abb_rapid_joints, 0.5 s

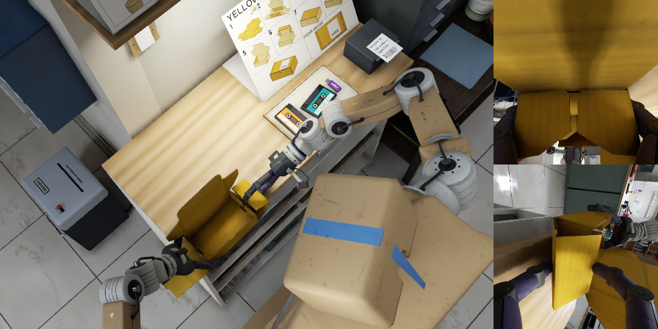R joints 63 45 -96 99 -14 16 45, 389 -60 61, 12 90 -43, -9 44 89, 47, tips 0 -36 146, 0 28 147. L joints 51 40 -63 90 -56 8 -53, 388 110 17, 1 -75 -67, 100 2 0, 101, tips 0 58 146, 0 -60 148. Torso joints 481. Base. Camera -8 224 1347, 33 -24 -91, -69 -72 -6
T_ROB_R: MoveAbsJ [63.3,45.2,-95.6,99.2,-14.5,15.9,45.2], vmax, fine, tool0;
T_ROB_R: g_MoveTo 46.8;
T_ROB_R: Set_thumb [0.0,-35.5,146.4];
T_ROB_R: Set_index [0.0,27.9,147.1];
T_ROB_L: MoveAbsJ [50.7,40.5,-63.4,90.4,-56.5,8.1,-53.4], vmax, fine, tool0;
T_ROB_L: g_MoveTo 101.0;
T_ROB_L: Set_thumb [0.0,58.1,146.3];
T_ROB_L: Set_index [0.0,-59.6,148.1];
Set_torso [481.2];
Set_base [0.0,0.0,0.0];

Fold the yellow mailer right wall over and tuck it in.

T_ROB_R: MoveAbsJ [69.7,40.5,-95.1,102.8,-23.2,6.9,52.5], vmax, fine, tool0;
T_ROB_R: g_MoveTo 38.4;
T_ROB_R: Set_thumb [0.0,-31.7,145.6];
T_ROB_R: Set_index [0.0,27.7,146.1];
T_ROB_L: MoveAbsJ [50.7,40.5,-63.4,90.3,-56.5,8.1,-53.4], vmax, fine, tool0;
T_ROB_L: g_MoveTo 86.0;
T_ROB_L: Set_thumb [0.0,48.7,147.1];
T_ROB_L: Set_index [0.0,-47.6,149.6];
Set_base [0.0,0.1,0.0];
